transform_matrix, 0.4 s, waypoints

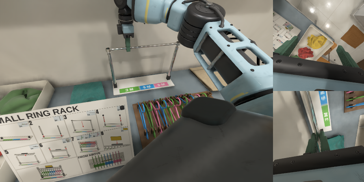R 658 -348 282, 1 0 -100, -91 42 -1, 11. L 314 443 461, 0 0 -100, 0 100 0, 110. Base. Head -37 47. Camera 189 -48 538, 54 -41 -73, -61 -80 0
right matrix: -0.420 -0.907 0.007 0.658 -0.908 0.420 -0.001 -0.348 -0.002 -0.007 -1.000 0.282; gripper: 0.011
left matrix: -1.000 0.000 0.003 0.314 0.000 1.000 0.001 0.443 -0.003 0.001 -1.000 0.461; gripper: 0.110
base: 0.000 0.000 0.000
head: -0.651 0.819

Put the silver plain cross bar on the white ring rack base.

right matrix: -0.420 -0.908 0.006 0.658 -0.908 0.420 -0.004 -0.347 0.002 -0.007 -1.000 0.272; gripper: 0.000
